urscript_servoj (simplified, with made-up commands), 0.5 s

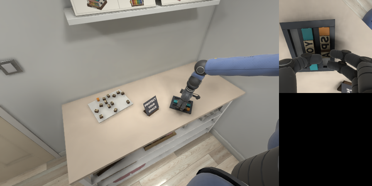R joints 95 73 -120 107 -58 -6 -9, 631 -542 41, 9 8 -99, -66 75 0, 14, tips 0 -20 159, 15 20 161, -15 15 159. Torso joints 785. Camera 133 -36 804, 67 -23 -70, -32 -95 0
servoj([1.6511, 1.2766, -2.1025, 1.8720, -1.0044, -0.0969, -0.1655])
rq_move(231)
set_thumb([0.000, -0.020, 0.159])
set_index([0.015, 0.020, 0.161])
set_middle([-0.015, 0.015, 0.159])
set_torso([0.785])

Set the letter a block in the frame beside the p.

servoj([1.6421, 1.2680, -2.0998, 1.8438, -1.0050, -0.0504, -0.1764])
rq_move(254)
set_thumb([0.000, -0.016, 0.157])
set_index([0.015, 0.014, 0.158])
